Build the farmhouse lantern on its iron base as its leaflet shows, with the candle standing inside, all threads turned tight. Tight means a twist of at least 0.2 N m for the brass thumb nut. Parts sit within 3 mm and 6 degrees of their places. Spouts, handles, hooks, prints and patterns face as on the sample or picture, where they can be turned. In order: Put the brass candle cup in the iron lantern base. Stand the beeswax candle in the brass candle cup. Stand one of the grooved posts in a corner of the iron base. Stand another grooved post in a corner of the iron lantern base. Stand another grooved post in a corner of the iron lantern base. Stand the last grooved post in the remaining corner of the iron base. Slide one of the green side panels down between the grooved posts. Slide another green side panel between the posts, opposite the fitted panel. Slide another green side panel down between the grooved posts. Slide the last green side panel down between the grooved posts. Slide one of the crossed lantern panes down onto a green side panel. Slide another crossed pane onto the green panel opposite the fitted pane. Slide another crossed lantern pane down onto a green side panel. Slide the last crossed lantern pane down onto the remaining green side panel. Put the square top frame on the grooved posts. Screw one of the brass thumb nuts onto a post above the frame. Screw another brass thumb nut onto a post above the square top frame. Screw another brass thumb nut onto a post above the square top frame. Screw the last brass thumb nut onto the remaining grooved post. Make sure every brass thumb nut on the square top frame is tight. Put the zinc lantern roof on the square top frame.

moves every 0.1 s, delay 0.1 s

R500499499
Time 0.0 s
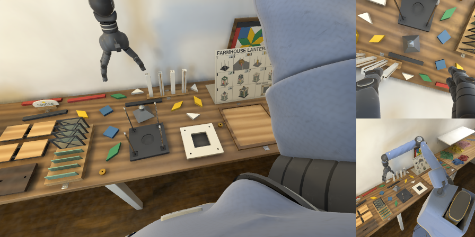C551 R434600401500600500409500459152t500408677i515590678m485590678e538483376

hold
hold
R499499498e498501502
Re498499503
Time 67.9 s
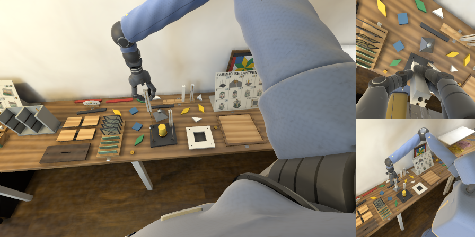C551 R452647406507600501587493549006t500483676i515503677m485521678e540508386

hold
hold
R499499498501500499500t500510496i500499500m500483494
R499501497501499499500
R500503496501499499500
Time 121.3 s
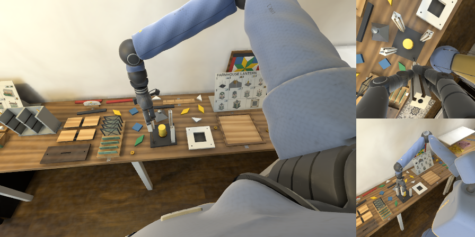C551 R459654374502600494549494413005t500485676i515501676m485523678e553521390

R499540499500498500500t500511496i500499500m500483494
R499542498500498500500t500513495i500497499m500481493
R500542498t500515494i500496498m500480492
R500542498501498501500t500515493i500495498m500479492e491529503
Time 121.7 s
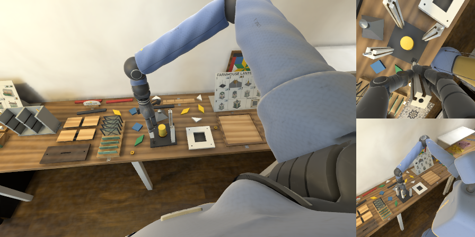C551 R459674374503600493552493415004t500485676i515501676m485523678e549531392

R499541498
R499533499501499500500i500496498
R500523498
R500511498
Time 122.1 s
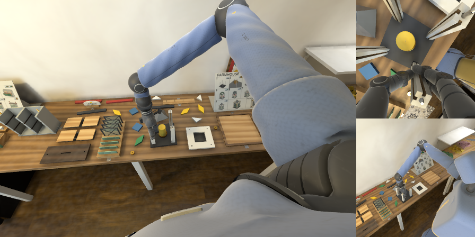C551 R459691374503600494553493416004t500485676i515501676m485523678e545543393

R500504498500502501500t500513495i500498499m500480493
R500500499500504500500t500510496i500501500m500483493
R500501498500506500500t500511496i500499500m500481493
R500501498500507500500t500513494i500497498m500480492
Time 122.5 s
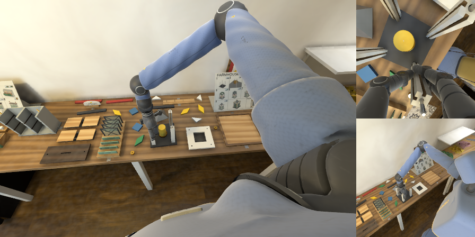C551 R459693374503600494551494414004t500485676i515501676m485523678e545546393

R500502498500507500500t500515493i500496498m500479492
hold
R499499498
R499499498500497500500
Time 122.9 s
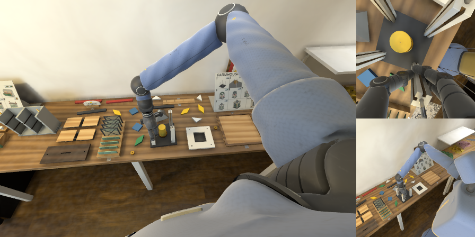C551 R459694374502600494543493410004t500485676i515501676m485522678e546548393

R499499498500494500500
R499499499
hold
hold
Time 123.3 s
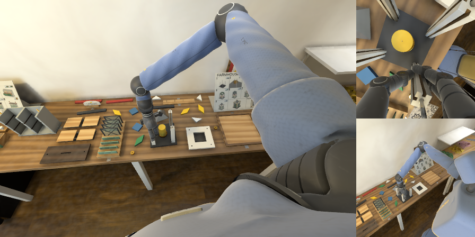C551 R459694374502600494548493413004t500485676i515501676m485522678e546547393

Rt500511495i500497499m500484494
Rt500504499i500499500m500494499
Rt500499500i500501500m500501500
Rt500498500i500502500m500502500
Rt500497500i500504500m500503500
Rt500496500i500505500m500503500
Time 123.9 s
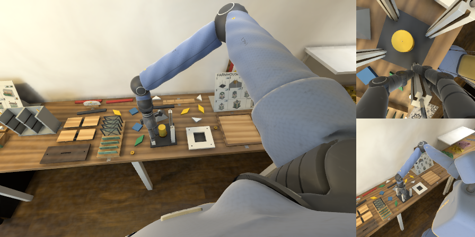C551 R459694374502600494548493413008t500483676i515502676m485525678e546547393

R499499498501499500500t500488500i500520501m500512500
Rt500484500i500533501m500514500
Ri500526502m500509500
Ri500513501m500501499
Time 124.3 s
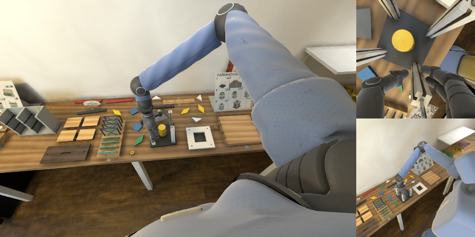C551 R459694374502600494549494413040t500469676i515527677m485537678e546547393

R500497499m500496500
R500490499m500496500
R499480499e501487499
R499468498e505477499
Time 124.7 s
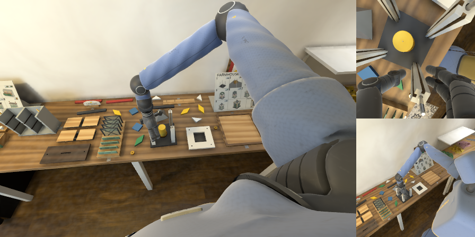C551 R459691374502600494549494413046t500465676i515533678m485534678e546546393

R499460498
R499459499
R500463500
R499470499
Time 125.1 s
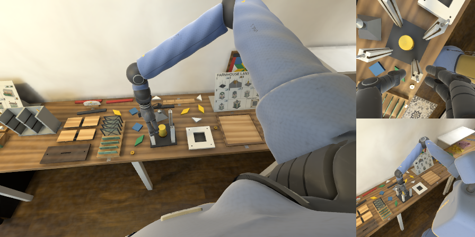C551 R459675374502600495549495413046t500465676i515533678m485534678e549535393

R499479499
R499489499
hold
hold
